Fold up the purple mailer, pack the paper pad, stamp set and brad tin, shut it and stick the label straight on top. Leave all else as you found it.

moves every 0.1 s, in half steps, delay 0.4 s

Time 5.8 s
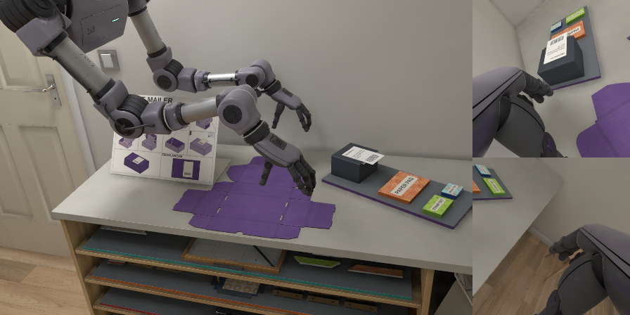C527 R517647492500600500595500468096t515488623i526605624m505606625r484606622l460602603e422612531 L534671627500600500405500531096t515512623i526395624m505394625r484394622l460398603e431621646

hold
B501497502
B505490507
B510480513
B515469520
B519461526
B522453531
B526447535
B528442538
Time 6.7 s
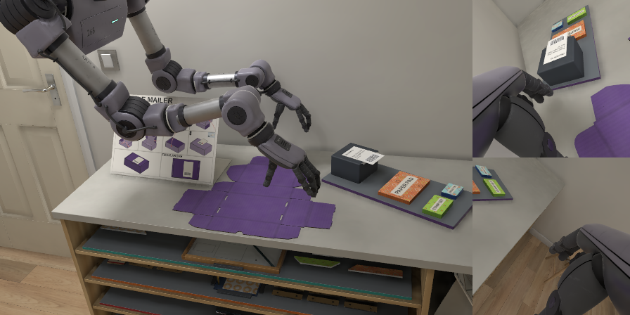C527 R521647488500600500596500472096t515488623i526605624m505606625r484606622l460602603e425612524 L533671624500600500404500528096t515512623i526395624m505394625r484394622l460398603e430621639

B531439541
B531438542
B530440540
B529442539
B526448535
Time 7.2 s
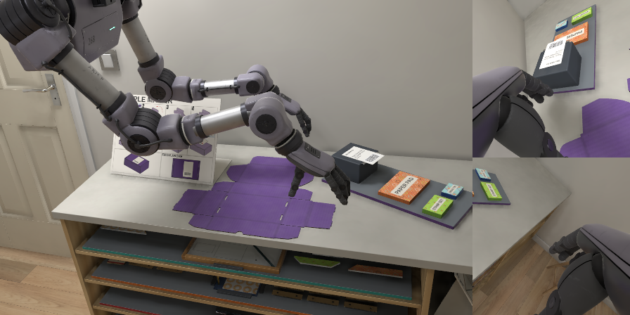C527 R538647476500600500599500485096t515488623i526605624m505606625r484606622l460602603e438611499 L532671612500600500401500515096t515512623i526395624m505394625r484394622l460398603e428621614

B523453532
B520459528
B515468521
B510478514
B505488508
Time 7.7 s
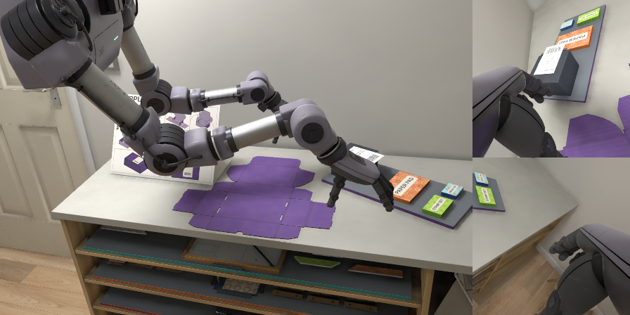C527 R557647466500600500600500498096t515488623i526605624m505606625r484606622l460602603e454611475 L533671599500600500400500501096t515512623i526395624m505394625r484394622l460398603e429621587

hold
hold
hold
hold
hold
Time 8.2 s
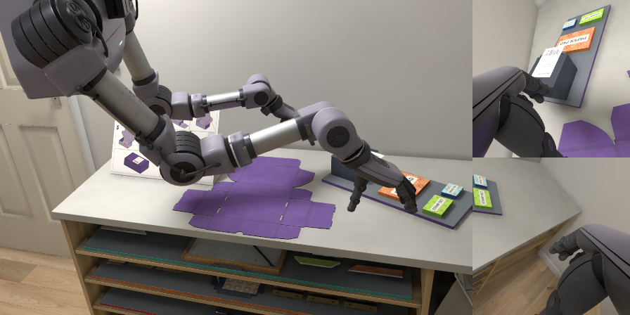C527 R564647462500600500600500503096t515488623i526605624m505606625r484606622l460602603e461611467 L533671595500600500400500496096t515512623i526395624m505394625r484394622l460398603e430621578

Rm500499500
Rm500485500r501492501l500499501
Rm500453485r503462496l504480506
Rm500446465r505438470l511449497
Ri500499500m500461454r504449450l512440470
Rm500484466r501477457l507462452
Rr500496478l502488465
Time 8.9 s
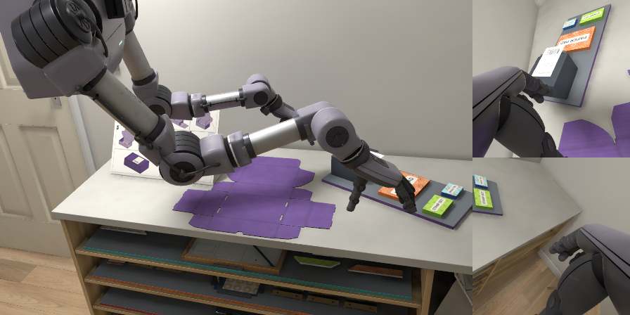C527 R564647463500600500600500503096t515488623i526605624m505595625r485600623l461600604e461612467 L533671595500600500400500497096t515512623i526395624m505394625r484394622l460398603e430621578

Ri500501500r500499493l500500486
Rr500500495l500500496
Rr500501496l500501497 Lm500501500
Lm500515500r501508501l500501501
Lm500547485r503538496l504520506
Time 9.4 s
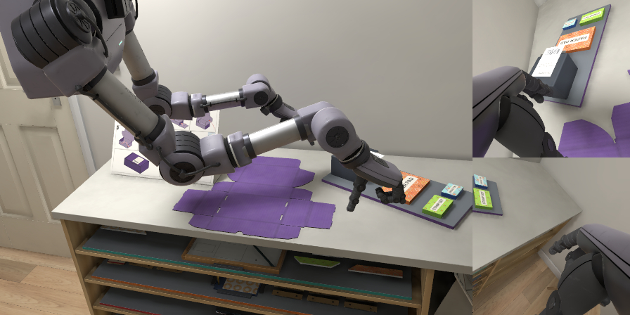C527 R564647463500600500600500503071t515488623i526604624m505543575r489540571l473537563e461612467 L533671595500600500400500497096t515512623i526395624m505394625r484394622l460398603e430621578

Li500501500m500554465r505562470l511551497
Lm500539454r504551450l512560470
Lm500516466r501524456l507538452
Ll502512465
Lm500501495r500501493l500500486
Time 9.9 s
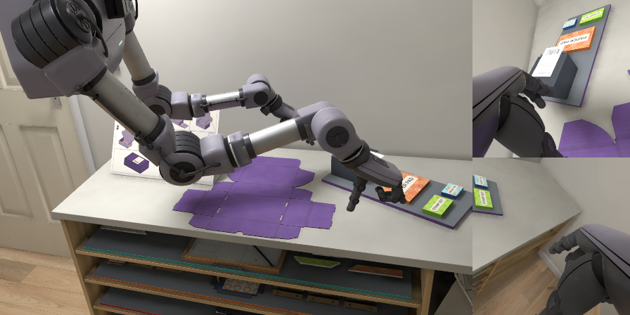C527 R564647463500600500600500503071t515488623i526605625m505543575r489540566l473537560e461612467 L533671595500600500400500497085t515512623i526395624m505430617r486422620l463413608e430621578

Lr500499495l500500496
Ll500499497
R502500497498500496500
R505498489495500492500
R506496478491500488500
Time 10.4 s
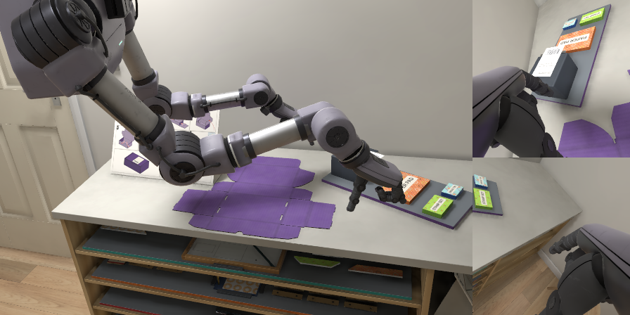C527 R564647463500600500600500503071t515488623i526605625m505543575r489540566l473537560e461612467 L533671595500600500400500497071t515512623i526396624m505456575r489461569l473463562e430621578

R512492470487500483500
R513488463483498478500
R513482456477498472500
R511476451473498467500
R511466448471498463500
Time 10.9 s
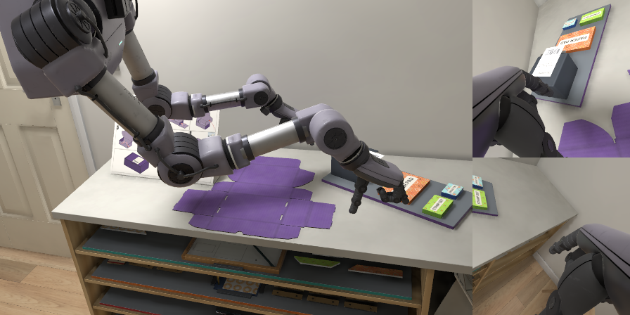C527 R566646459507600495600493503071t515488623i526605625m505543575r489540566l473537560e459613466 L533671595500600500400500497071t515512623i526396624m505456574r489460566l473463560e430621578

R509452447469496458500
R506438448467496454500
R502426454467496450500
R498414468469492446500
R489406487471484445500
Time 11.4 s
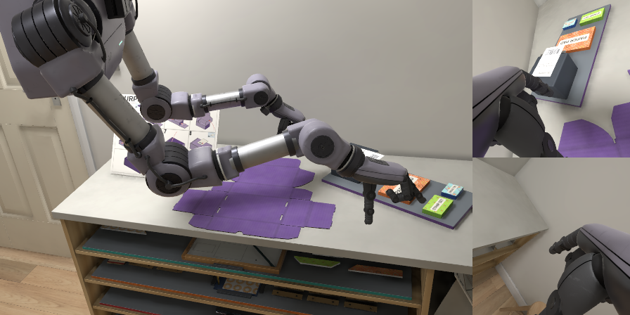C527 R570639446534590474594467510071t515488623i526605625m505543575r489540566l473537560e451617462 L533671595500600500400500497071t515512623i526396624m505456574r489460566l473463560e430621578

R480402509473476444500
R468408537473464448500
R456422565470452456500
R445444586471444466500
R431472606469436479500
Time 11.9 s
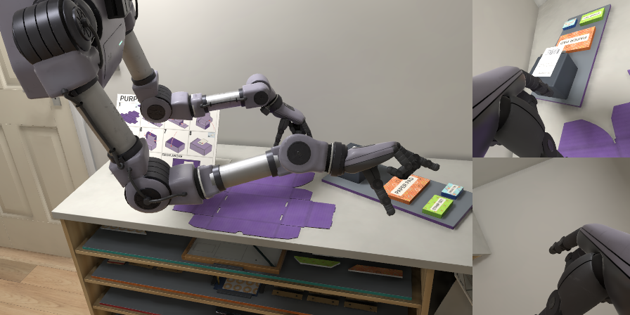C527 R571616437573555458568433531071t515488623i526605625m505543575r489540566l473537560e440622455 L533671595500600500400500497071t515512623i526396624m505456574r489460566l473463560e430621578

R417506613469432490500
R405538610466428503500
R393566603465428516500
R383590588462432528500
R376608569461436537500
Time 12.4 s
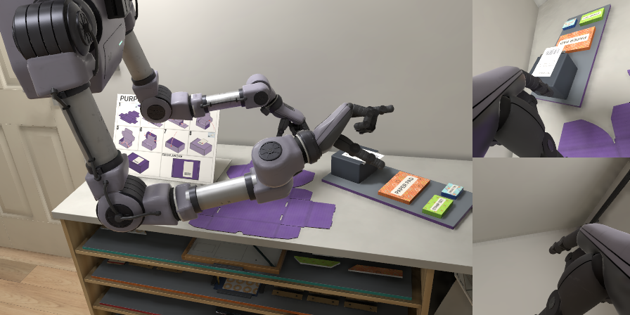C527 R557600460597521490522433571071t515488623i526605625m505543575r489540566l473537560e428624444 L533671595500600500400500497071t515512623i526396624m505456574r489460566l473463560e430621578

R369616546459442545500
R366616519458450549500
R368612497459458552500
R374602480459464552500
R382590468459472552500
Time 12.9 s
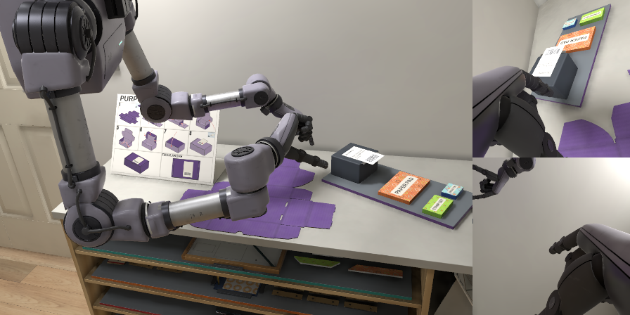C527 R526622484582545535483461591071t515488623i526605625m505543575r489540566l473537560e416624434 L533671595500600500400500497071t515512623i526396624m505456574r489460566l473463560e430621578

R392574458460478550500
R404560453463484545500
R416546453467488539500
R432534458471492532500
R448522466477494526500
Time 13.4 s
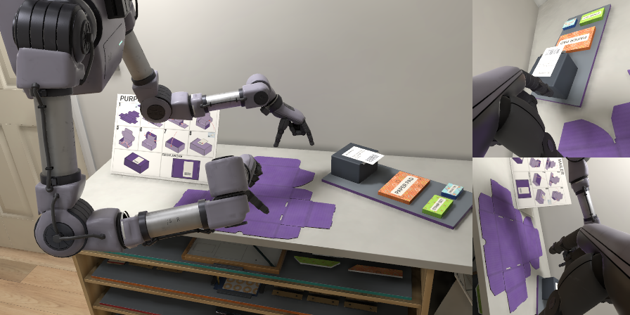C527 R491650481542586529466485593071t515488623i526605625m505543575r489540566l473537560e408621426 L533671595500600500400500497071t515512623i526396624m505456574r489460566l473463560e430621578

R463514475484496518500
R477508484491498511500
R491504492495500504500
hold
hold
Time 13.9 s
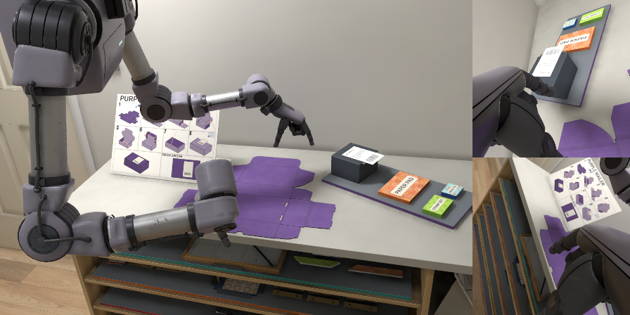C527 R472661469513599507460498592071t515488623i526605625m505543575r489540566l473537560e404620422 L533671595500600500400500497071t515512623i526396624m505456574r489460566l473463560e430621578

hold
hold
L501498505503498499500
L503498511505494496500
L503496518510492492500
L503494523512490491500
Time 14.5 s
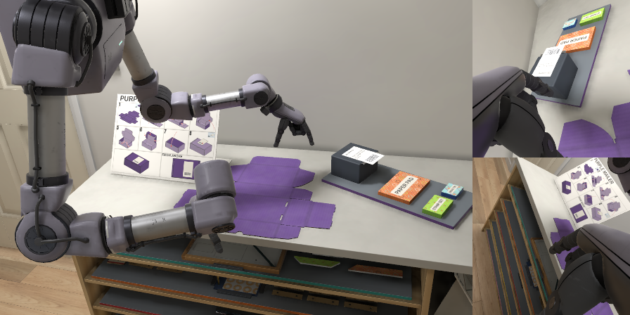C527 R470662467510599504460500592071t515488623i526605625m505543575r489540566l473537560e404619422 L533671595500600500400500497071t515512623i526396624m505456574r489460566l473463560e430621578

L507488527516488489500
L510482530519486484500
L515472530521488477500
L519460526522490471500
L523450521524492468500
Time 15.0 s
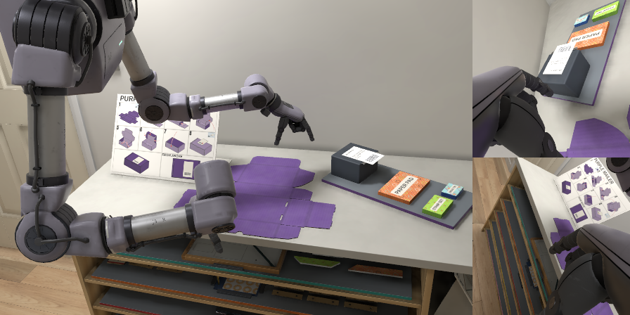C527 R470662467510599504460500592071t515488623i526605625m505543575r489540566l473537560e404619422 L534669601506599510401507489071t515512623i526396624m505456574r489460566l473463560e428622577

L523442509525496466500
L521438496526502465500
L526428481525510459500
L532416456523522455500
L536404426519534453500
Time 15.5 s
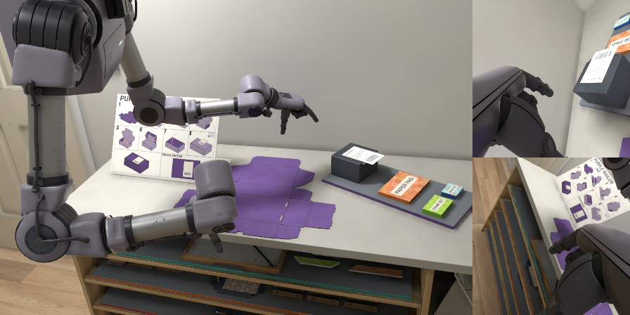C527 R470662467510599504460500592071t515488623i526605625m505543575r489540566l473537560e404619422 L540658607529591531407534485071t515512623i526396624m505456574r489460566l473463560e425623575

L530406397515546456500e488502497
L516426374512556465500e487500502
L498452361511562478500
L483478351512566491500
L471496356508568502500
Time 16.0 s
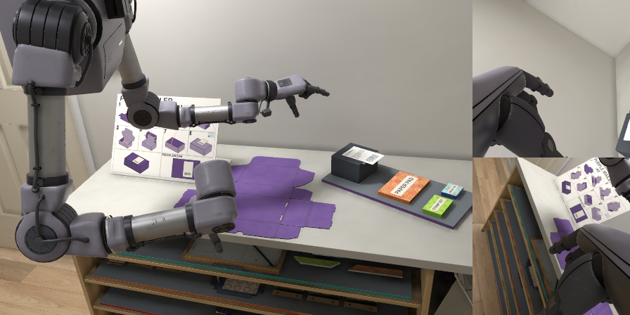C527 R470662467510599504460500592071t515488623i526605625m505543575r489540566l473537560e404619422 L550634593568565535428568514071t515512623i526396624m505456574r489460566l473463560e420624572

L458508362502570513500
L446522381502566524500
L435536402504560533500
L427550420507554542500
L424558444511544547500
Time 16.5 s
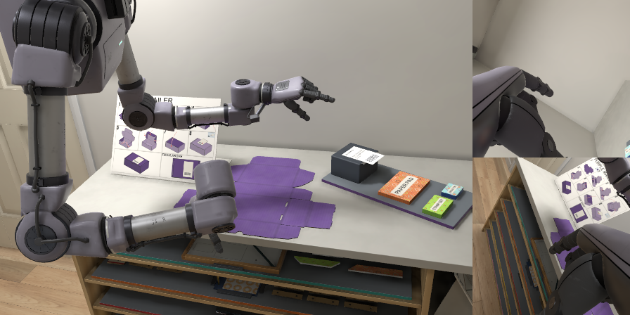C527 R470662467510599504460500592071t515488623i526605625m505543575r489540566l473537560e404619422 L545629554580560496452569554071t515512623i526396624m505456574r489460566l473463560e418624572

L423562465515534549500
L425560480516526550500
L429554494518520548500
L437546504517514545500
L444540511516510540500
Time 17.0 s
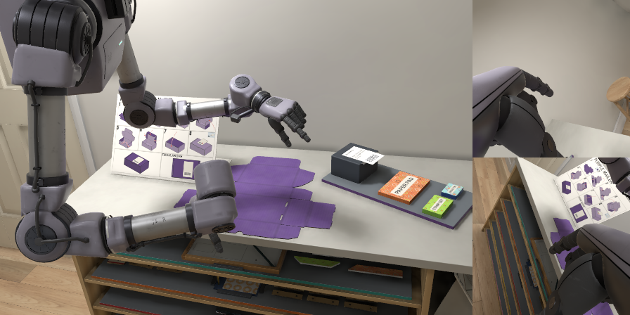C527 R470662467510599504460500592071t515488623i526605625m505543575r489540566l473537560e404619422 L526643534547585474458547578071t515512623i526396624m505456574r489460566l473463560e418623575

L457530513515506533500
L463522515514502527500
L474516512511500521500
L484510507506500513500
L493504503
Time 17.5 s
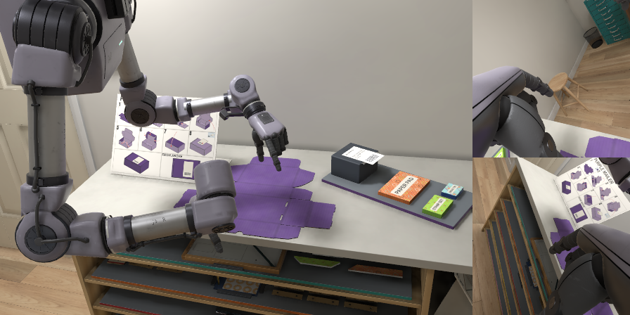C527 R470662467510599504460500592071t515488623i526605625m505543575r489540566l473537560e404619422 L508656535509598485456518588071t515512623i526396624m505456574r489460566l473463560e419623577

hold
hold
hold
hold
B501499505
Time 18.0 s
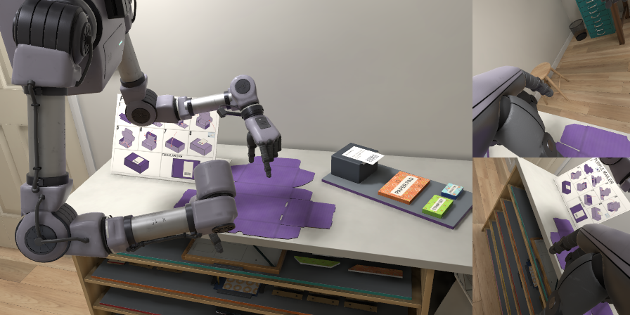C527 R470662467510599504460500592071t515488623i526605625m505543575r489540566l473537560e404619422 L504659537499599490454508588071t515512623i526396624m505456574r489460566l473463560e419623577

B502496513
B503493522
B505490530
B507487538
B508484545
B509482553
B510481559
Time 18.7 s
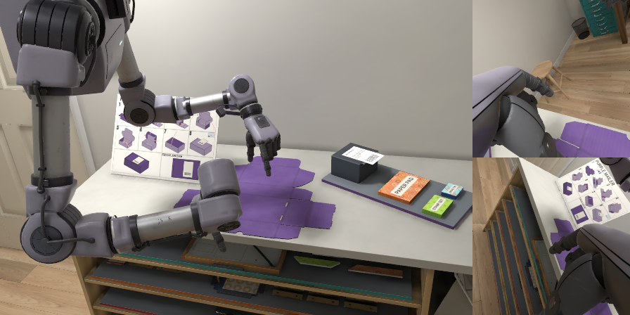C527 R472662468510599505456500590071t515488623i526605625m505543575r489540566l473537560e410619420 L503658539499599490450509586071t515512623i526396624m505456574r489460566l473463560e416623575

B512479565
B513476572
B513475575
B514474579
B515474581
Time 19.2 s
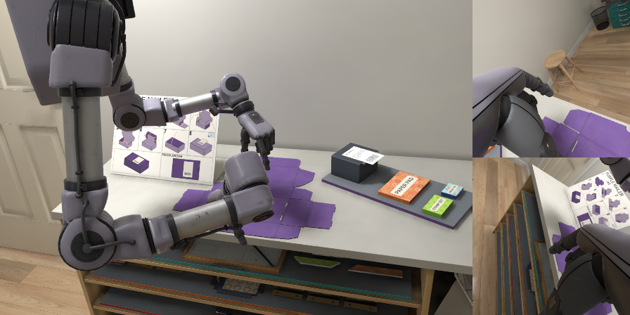C527 R483662472509599506440500580071t515488623i526605625m505543575r489540566l473537560e433619413 L500658548501599490435509575071t515512623i526396624m505456574r489460566l473463560e407623566

B516473584
B515473583
B515472584
B516472584
B515473582
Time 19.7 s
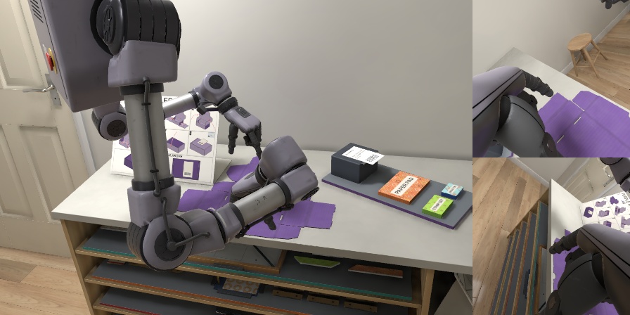C527 R498662483507599509419500559071t515488623i526605625m505543575r489540566l473537560e467619411 L493658560504599490416509554071t515512623i526396624m505456574r489460566l473463560e398623551

B515474581
B514475576
B513477571
B512478567
B511480562
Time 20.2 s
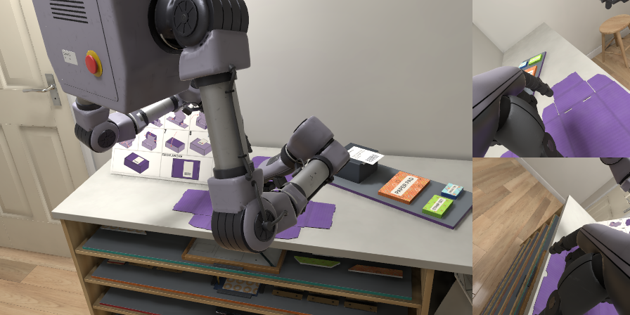C527 R510662498504599510405500532071t515488623i526605625m505543575r489540566l473537560e502619420 L481658570507599492404509525071t515512623i526396624m505456574r489460566l473463560e394623532

B509481555
B508484548
B507487540
B506490532
B504492524
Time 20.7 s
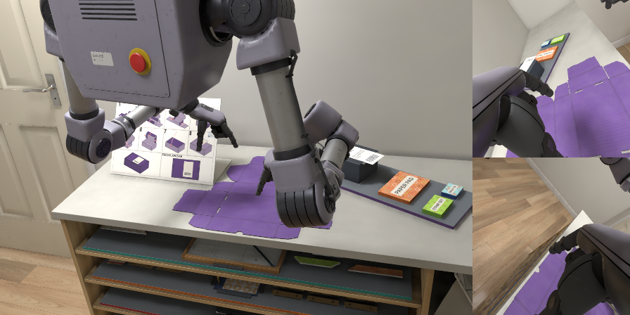C527 R515662511501599511400500509071t515488623i526605625m505543575r489540566l473537560e522619432 L471658575509599494400509503071t515512623i526396624m505456574r489460566l473463560e394623520

B502494515
B501497507
hold
hold
hold
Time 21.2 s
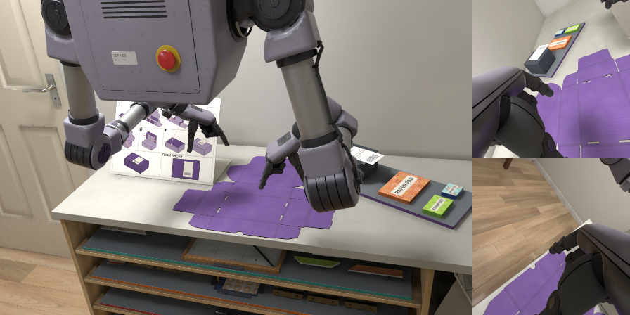C527 R517662520500599511400500495071t515488623i526605625m505543575r489540566l473537560e536619443 L464658577509599495401509488071t515512623i526396624m505456574r489460566l473463560e396623511

hold
hold
hold
R500508500e500508500 L500508500e500508500
R500522500e500522500 L500522500e500522500
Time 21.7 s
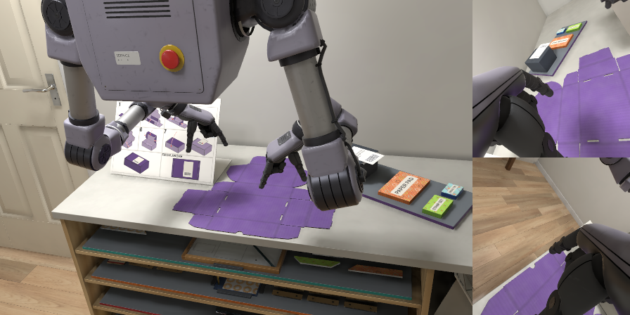C527 R517662520499599511400500494071t515488623i526605625m505543575r489540566l473537560e536619443 L463658577509599496401508488071t515512623i526396624m505456574r489460566l473463560e396623511

R500536500e500536500 L500536500e500536500
R500548500e498542499 L500548500e501542498
R500552500e497542501 L500552500e501542498
R500548500e498542499 L500548500e501542498
R500544500e500542500 L500542500e500542500
R500540500e500540500 L500540500e500542500
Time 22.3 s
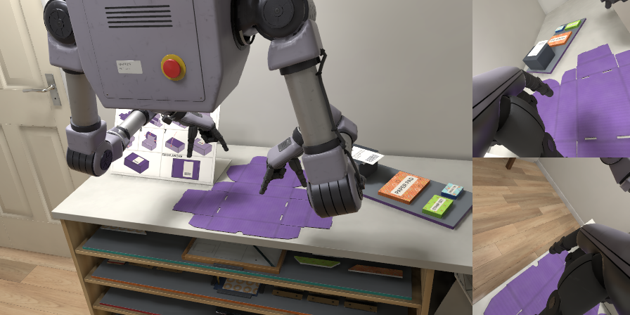C527 R517669520499599511400500494071t515488623i526605625m505543575r489540566l473537560e536626443 L464666577509599495401508488071t515512623i526396624m505456574r489460566l473463560e397629511

R500540500e500542500 L500542500e500542500
R500538500e500542500 L500540500e500542500
R500538500e502542501 L500538500e499542502
R500530500e504540500 L500528500e498542503
R500516500e504526500 L500514500e499526502
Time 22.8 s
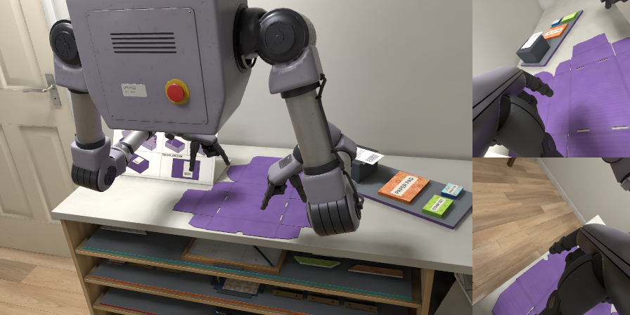C527 R517681520499599511400500494071t515488623i526605625m505543575r489540566l473537560e536637443 L463678577509599495401508488071t515512623i526396624m505456574r489460566l473463560e397640511

hold
hold
hold
hold
R489530498495490492500t500501500i500499500 L514536492500504504500
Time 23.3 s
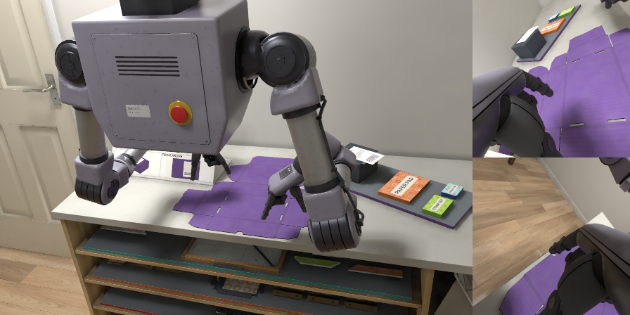C527 R517687520499599511400500494071t515488623i526605625m505543575r489540566l473537560e536645443 L464683577509599496401509488071t515512623i526396624m505456574r489460566l473463560e396648511

R478560494490480482500t500504501i500496501 L528570484501508510500
R472574492487476478500t500507501i499493501 L536584480502510513500
R474568493488478481500t500509501i499491501 L533580480503510511500
R483542497493486489500t500510500i499490500 L518562485501508505500
Rt500510497i499490496 L503544488
Rt500511492i499490492 L494534491
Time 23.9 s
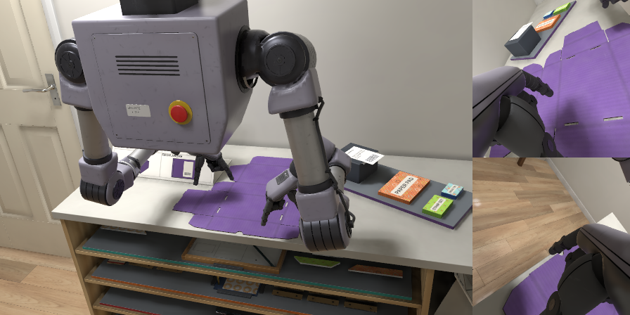C527 R514695519507600507401508485067t515490624i526602625m505543575r489540566l473537560e525647447 L467693574504600495400504492071t515512623i526396624m505456574r489460566l473463560e404649509

Rt500510488i499491488 L494530491
Rt500510487i499491488 L490530489
Rt500505498i500497499m500500499 Lt500498501
Rt500512498i499489497m500500497r500500498l500500498 L492530490
Rt500501497i500498497m500501500r500499500l500500499 Lt500497501
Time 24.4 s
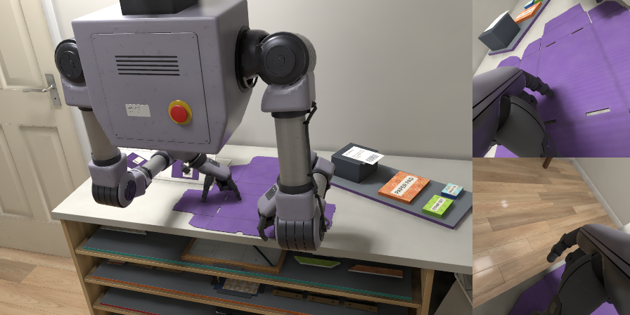C527 R512702519513599503404514476040t515508619i524584620m505543575r489540566l473537560e519648449 L470705572501600496400501496073t515514622i526395624m505456574r489460566l473463560e408650507

Rt500502499i500499499m500500501r500499500
Rt500497498i500504499r500500501l500500501
R500500496 Li500501500
R501500494 Li500503501
Lt501497501i500504501
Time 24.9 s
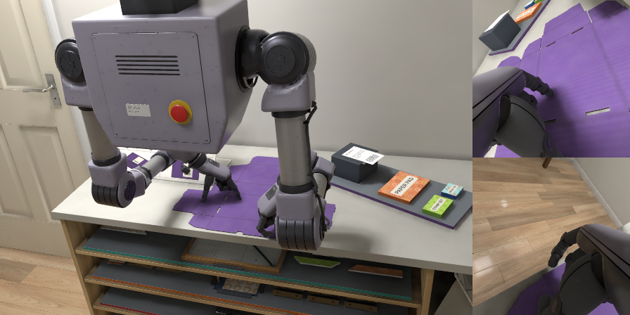C527 R512702519513599503404514476024t515519610i523573610m505544573r489540565l473537559e520648449 L470705572501600496400501496073t515513623i526395624m505456574r489460566l473463560e408650507

Li499506502
Lt500496501i499507502
Lt501495502i499509503
R498506496 Li499510503
R499518495 Lt501494502i499511503
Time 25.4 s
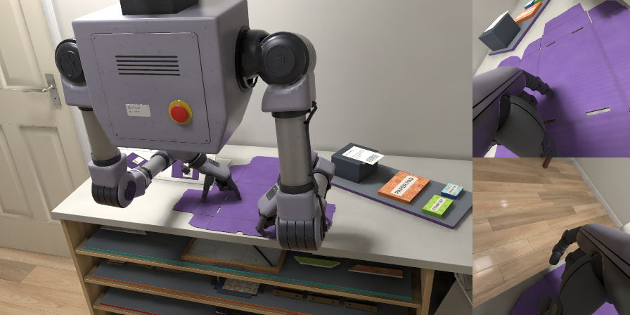C527 R512702519513599504404514476027t515518609i524576610m505543574r489540566l473537559e520648449 L470705572501600496400501496073t515514622i526395624m505456574r489460566l473463560e408650507

R499526495 Li499511502
R499524497 Lt501493502i499512502
R501516503 Li499512503
R503508507 Lt501492503i499513503
R504502509 Lt501491503
R503502511 Lt501491503
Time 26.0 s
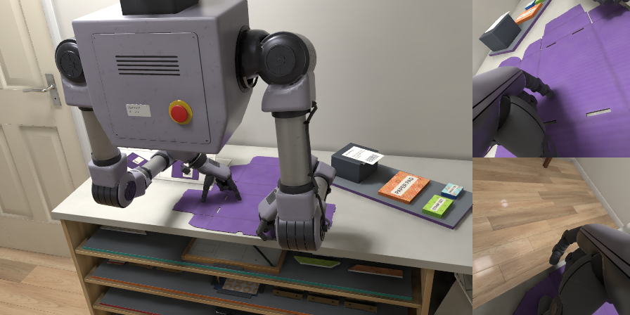C527 R512707518513599503404514476027t515518609i524576610m505543574r489540566l473537559e519648449 L471705572502600496400502496074t515515622i526396625m505456574r489460566l473463560e408650507

R504502509
R503502511501502498500 Lt501490503
R501500510
R499498509i500498501 Lt502489503
R499492509
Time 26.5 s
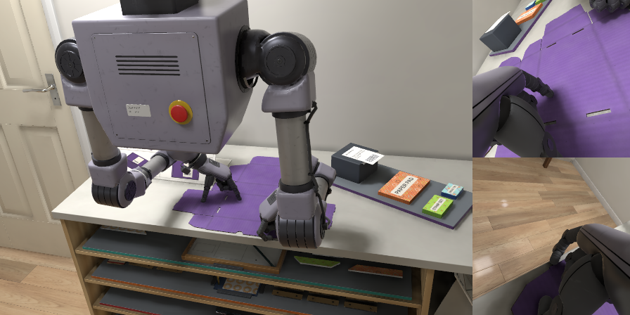C527 R513708520513599503404513476027t515518609i524577609m505543574r489540566l473537559e520649451 L471705572502600496400502496073t515514622i526397625m505456574r489460566l473463560e408650507

R499486509i500497501 Lt502488504
R501478510
R501472510i500496499 Lt501488504
R503474511i500495498 Lt501487504
hold
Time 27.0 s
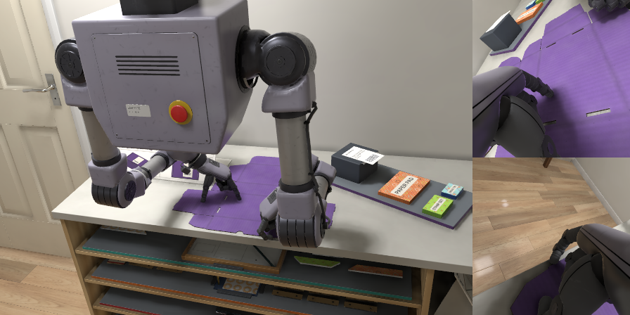C527 R513706521513599503404514476028t515518608i524578611m505543574r489540566l473537559e520649452 L470705572502600497400501496073t515514622i526396625m505456574r489460566l473463560e408650507

Ri500501500
R499500495
Lt501487504
Lt500487504
hold
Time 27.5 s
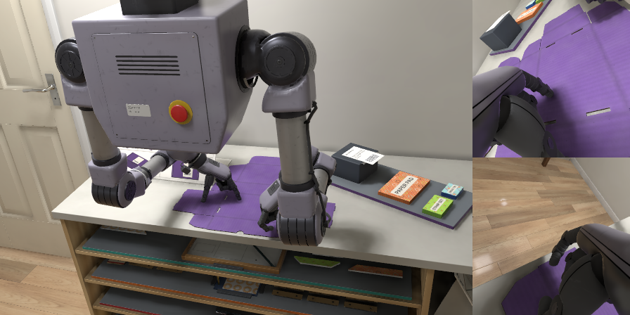C527 R514702523514599503404514477026t515518608i523574610m505543574r489540566l473537559e521649453 L470705572501600496400501496072t516513623i526396625m505456574r489460566l473463560e408650507

hold
Lt500486504
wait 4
Lt500485503
hold
hold
hold
Lt500484504
hold
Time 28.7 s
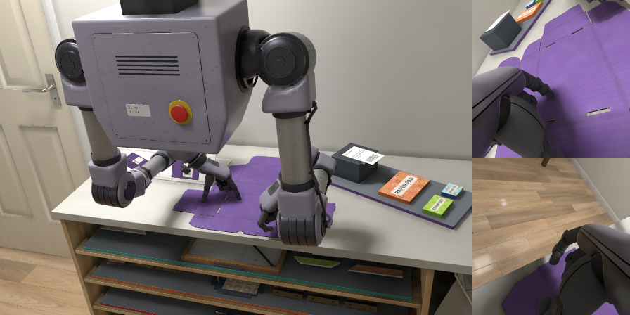C527 R514702523514599503404514477027t515518608i523575610m505543574r489540566l473537559e521649453 L470705572501600496400501495072t515513623i526396625m505456574r489460566l473463560e408650507

hold
hold
hold
R498504492 L498510496499500502500t500484504
R497508486500498500500 L509492501499498502500
R496510484 L536490494
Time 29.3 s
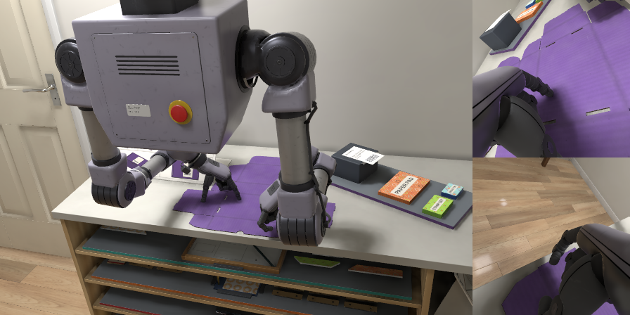C527 R514702523514599503404514477027t515518608i523575610m505543574r489540566l473537559e521649453 L470705572501600496400501495072t515513623i526396625m505456574r489460566l473463560e408650507

R498510487500498500500 L563494485
R499510486 L575498478t499500500i501494499
R498510487 L570500477t500510498i501488498
R498506492 L539510482t500513497i501488498
L509520489t501511497
R497502501 L492526490t500506498
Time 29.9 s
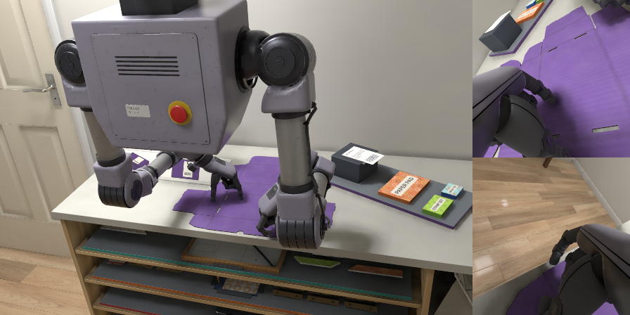C527 R513704520514599503404514476027t515518608i523575610m505543574r489540566l473537559e520649450 L479703570500600496400500494050t515498627i524409627m505456574r489460566l473463560e418650505

L488530488t500505499
L486532489
Lt501504499i500497499
hold
Lt501505498
